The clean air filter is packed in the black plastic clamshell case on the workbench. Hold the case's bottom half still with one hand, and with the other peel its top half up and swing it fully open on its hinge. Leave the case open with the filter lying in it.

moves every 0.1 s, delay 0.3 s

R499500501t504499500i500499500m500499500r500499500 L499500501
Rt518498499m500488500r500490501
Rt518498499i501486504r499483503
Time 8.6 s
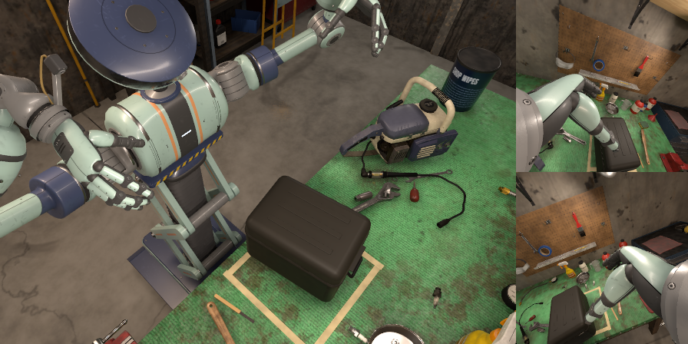C553 R449619342572566523528502404096t515488623i521606624m504606625r487607622e360640316 L547609423463563431412499547096t515512623i521394624m504394625r487393622e548651511

Rt518499498i502483504m500491500r497483502
Rt518500497i501483503r498483501
Rt517500496i500483501r500483499
Rt516500496i499483500r501485499
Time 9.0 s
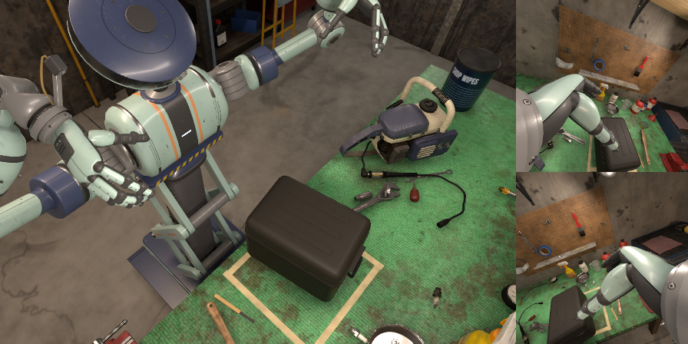C553 R449619342572566523528503404095t532486622i522598627m504595625r487594624e359640316 L548609423463563431412499547096t515512623i521394624m504394625r487393622e548651511

Rt516501495i499483499r501486499
Rt515501494i499485498r501488499
Rt516502493i499489498r501489498
Rt515502493i500493498
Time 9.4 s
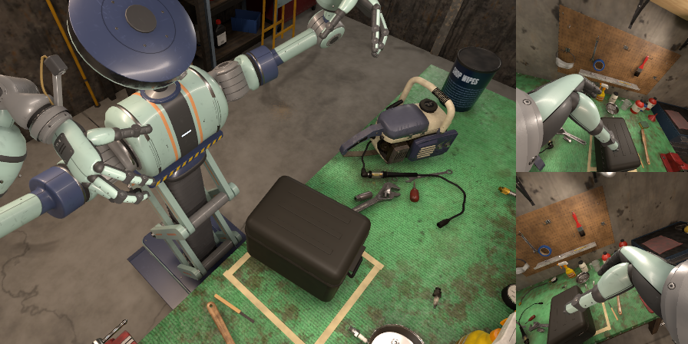C553 R449619342572566523528503404083t554486617i522574629m504594625r486573623e359640316 L548609423463563431412499547096t515512623i521394624m504394625r487393622e548651511

Rt514502493
Rt514503491
Rt515504490
Rt514504490
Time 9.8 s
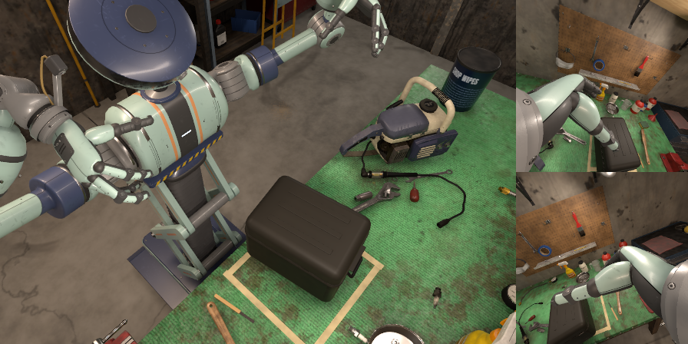C553 R449619342572566523528503404073t574489609i521560626m504594625r487560621e359640316 L548609423463563431412499547096t515512623i521394624m504394625r487393622e548651511

R498499502t512505490
R497498503t513506488
Rt513506486
Rt511505486
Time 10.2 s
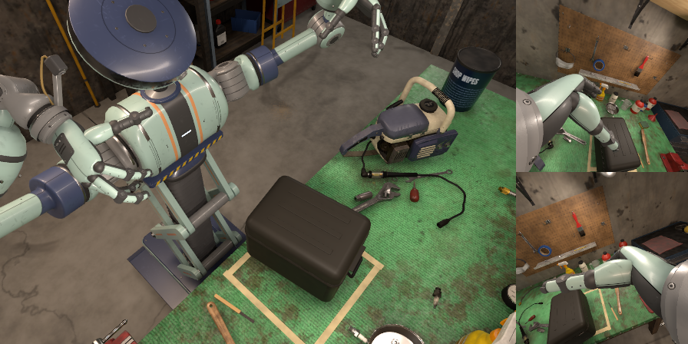C553 R449619342572566523528503404068t592493596i521560626m504594625r487560621e359640316 L548609423463563431412499547096t515512623i521394624m504394625r487393622e548651511

Rt510506486
Rt509506486
R501500501t507506487 L499501500t500498501i500502501m500502500r500502500
R510506497501498499500t507507486 L502508495500501501500t500495501i500505501m500506500r500506500
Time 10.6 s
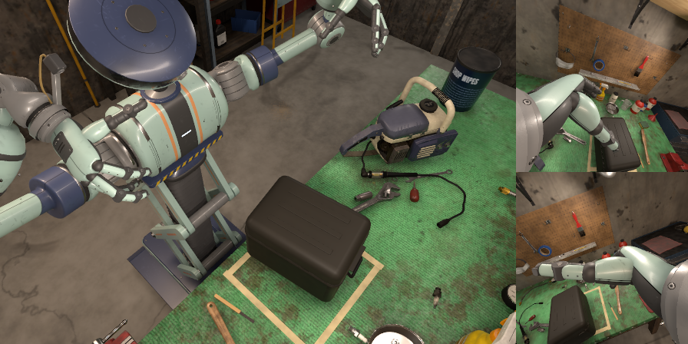C553 R449619343572566523528503404061t608501579i521560626m504594625r487560621e359640316 L548609423463563431412499547096t515512623i521394624m504394625r487393622e548651511

R521512493503496499500t506507486 L506517489501502503500t500492501i500508501m500509500r500509500
R532519489505493498500t505506486 L511527481502503504500t500490500i500509500m500510500r500510500
R540524487506492498500t504507485 L514534475502504505500t500490500i500510500m500510500r500510500
R545527485507491497500t503506488 L515538472502505506500t500490500i500510500m500510500r500510500
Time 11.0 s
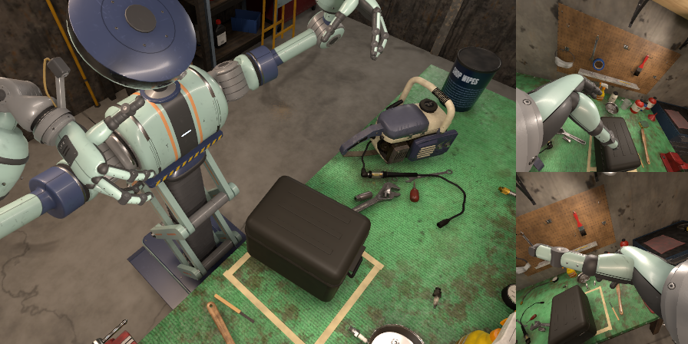C553 R451620342572565525530503405052t618509561i521560626m504594625r487560621e360641315 L548612422462562432412498547095t515508624i521399625m504398625r488398622e548651511

R546527486507490497500t502504492 L516538471503504506500t500490500i500510500m500511500r500510500
R546527486507490497500e520514488 L516538470503504506500t500494500i500505500m500510500r500506500
R546528485507491497500 L516538469502505506500t500495500i500505500m500505500r500505500
R547528485507491496500 L517539469502505506500t500496500i500504500m500503500r500504500
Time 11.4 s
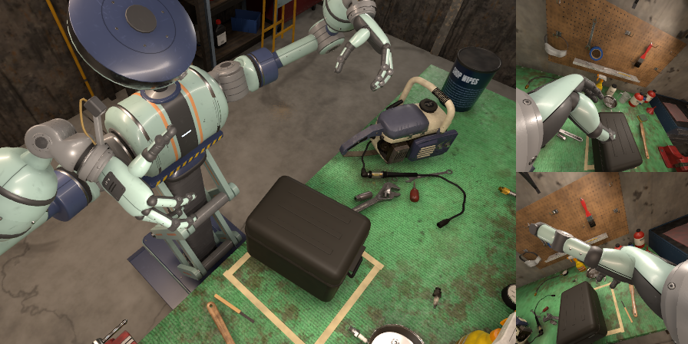C553 R469631337570560539541511410044t623517543i521560626m504594625r487560621e363647312 L554626411453561437416489553069t515495624i521412625m504411625r488411622e550657511

R548528486507491496500 L518538469502505505500t500495500i500503500
R548528486507491497500 L518537468502505505500t501483498i500509499m500506499r500502500e512509471
R547529486508491497500 L517537467502505506500t500499500i500501500m500501500
R546529487508491497500e542517490 L516536467502505506500m500499500
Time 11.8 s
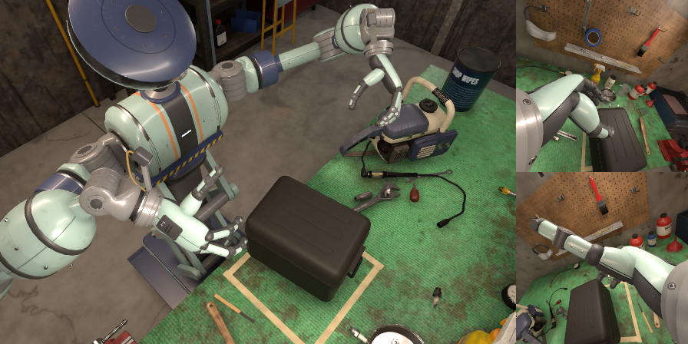C553 R489642331565552555554518418043t623519541i521560626m504594625r487560621e371652307 L561643398443559443421480558055t515489624i521418625m504419625r488418622e553662506

R546529487507491496500e545518492 L516536466502505506500
R547530488507490497500e549520494 L516536467502506506500
R546532489507491497500e552526497 L516537467503506506500
R546533490507491497500 L515536466503506505500
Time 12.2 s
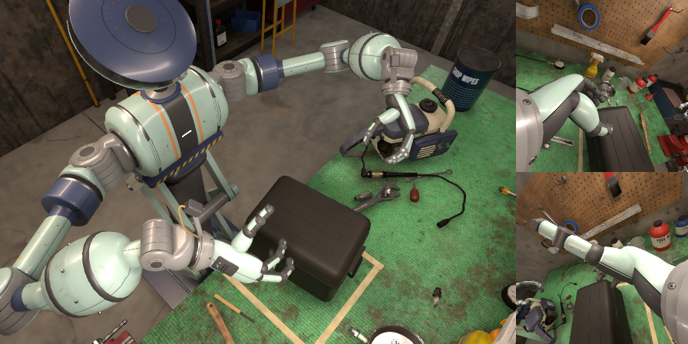C553 R509654325558543569566524429043t623519541i521560626m504594625r487560621e384659303 L568658384434555449428472563050t515485624i521420625m504420625r488419622e557666497

R544535492507491497500 L514538466503506505500
R543533494507491496500 L513535466502506505500e501509442
R542537496507491497500 L511539468502506506500e498509439
R539537499507491497500 L509537470502506505500e493508438
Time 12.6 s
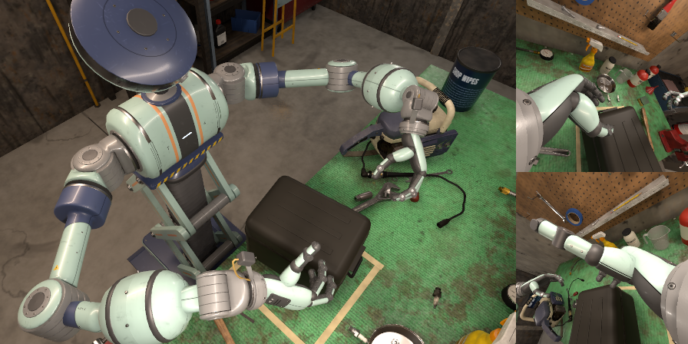C553 R528669321549534580576529442043t623519541i521560626m504594625r487560621e401668302 L575674370425551458437463568052t515486624i521420625m504420625r488419622e560672480

R535539503507492498500 L507539473502506505500e489508435
R529534507506493497500 L503533476502505504500
R522531510505494497500 L499530481501504503500
R518529512504494498500 L497528485501503502500
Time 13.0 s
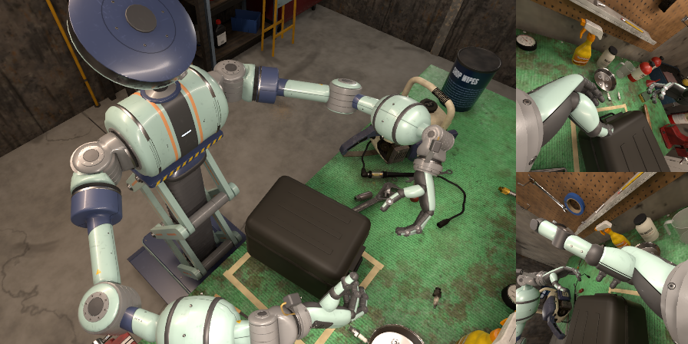C553 R545684319538523590584531456043t623519541i521560626m504594625r487560621e422680306 L580690356417546468447456572052t515486624i521420625m504420625r488419622e560676461

R515528517503495498500 L495529487500500501500
R512528521503496499500 L493530489500498500500
R507524520 L491527494500498499500
R503515517 L491518497
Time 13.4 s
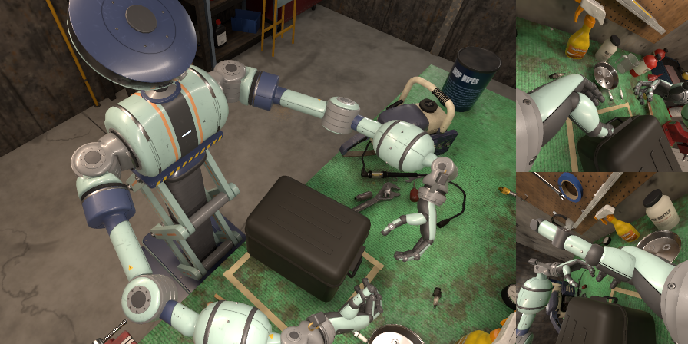C553 R556697323530515594589531467043t623519541i521560626m504594625r487560621e438689314 L581703347413542474454452574052t515486624i521420625m504420625r488419622e556678443

R499507511 L492509501
hold
L494498504
hold
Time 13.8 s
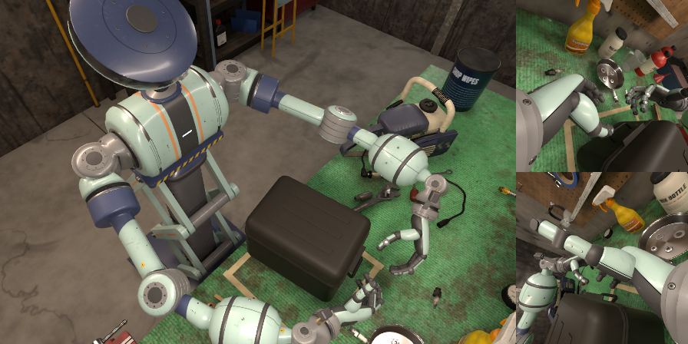C553 R559707330527512595590531470043t623519541i521560626m504594625r487560621e443695320 L580714343414542472452452574052t515486624i521420625m504420625r488419622e553683439

hold
hold
R497498501
L493497505
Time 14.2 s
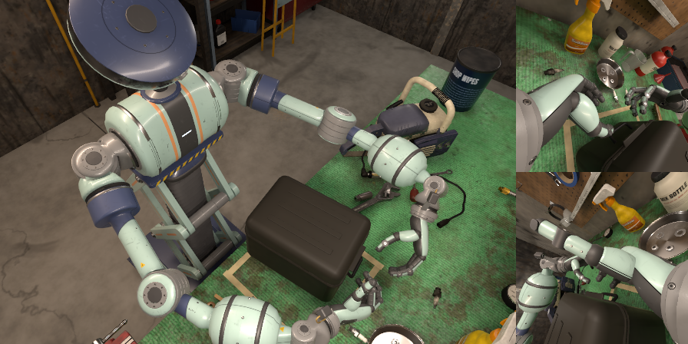C553 R559707330528512595590531470043t623519541i521560626m504594625r487560621e443696320 L580714343414543472452452574052t515486624i521420625m504420625r488419622e553684439

hold
R498498502 L494498505500499500500
hold
hold
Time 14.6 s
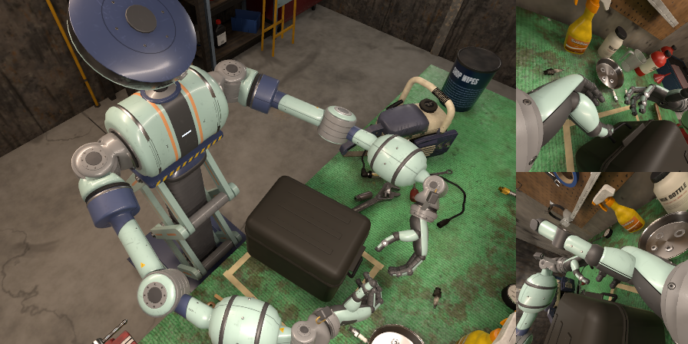C553 R559707330528512595590531470043t623519541i521560626m504594625r487560621e443696320 L580713343414543472452452574052t515486624i521420625m504420625r488419622e553684439

R496499505 L490504502500501500500
R494499508500500499500 L484509500500503501500
R493499510 L480512499501504502500
R494499509 L479512499501504502500
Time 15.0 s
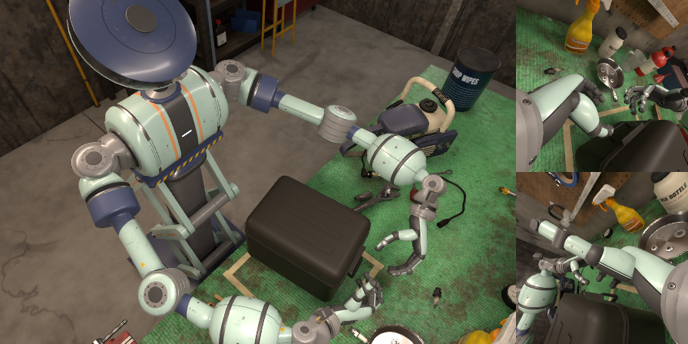C553 R559706330528512595590531470043t623519541i521560626m504594625r487560621e444695320 L579713343414543472452452573052t515486624i521420625m504420625r488419622e554684440

R494499509 L481512500
R495499509 L484511500500501501500
R495499509 L488508501
R495499507 L489507501
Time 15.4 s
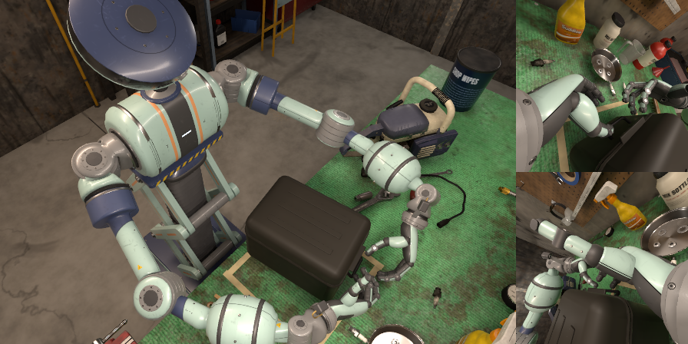C553 R558707333528512595590530470043t623519541i521560626m504594625r487560621e441697319 L573719341412541477457450575052t515486624i521420625m504420625r488419622e553687439

R495499505 L493507502
R496499505 L496507503t496501500
R497499505 L498506503t494501500
L499505503t493501500
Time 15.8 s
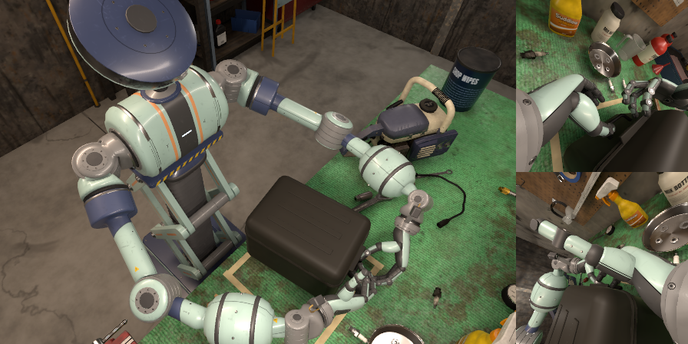C553 R556707336528512595590530470043t623519541i521560626m504594625r487560621e439698318 L569723340411540477458449575051t519486624i521420625m504420625r488419622e552691440

R498498503 L498504504t491500500
Lt489499500
Lt488498499
Lt487497499
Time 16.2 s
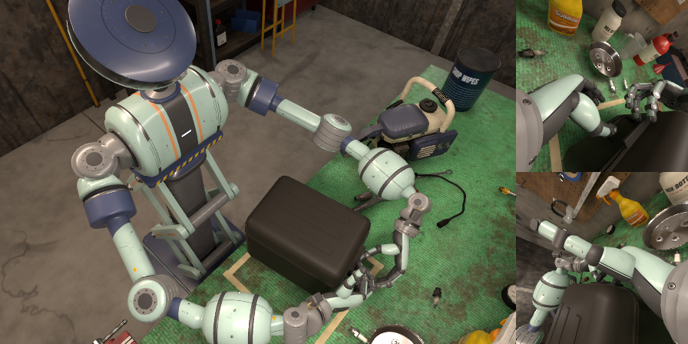C553 R556707337528512595591530470043t623519541i521560626m504594625r487560621e438699317 L570724340411540477458449575054t521489625i521420625m504420625r488419622e551691438

Lt486497499
Lt485496499
R499499502 Lt485496499
Rr501500501 Lt484496498
R499500502 Lt484496498
Lt483495498
Lt483495498
